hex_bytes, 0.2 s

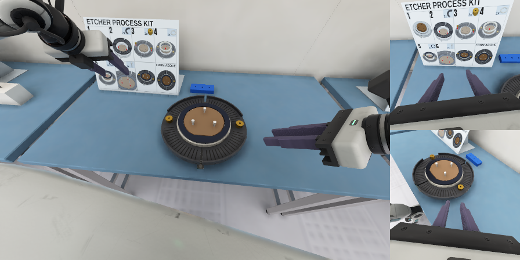R 219 299 205, -42 77 49, 76 0 64, 33. L -284 236 440, -5 77 64, 100 0 8, 70. Camera 413, 0 79 61, 100 0 0

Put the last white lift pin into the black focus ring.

800800800800800800BE78AF6C083E8667F876C746
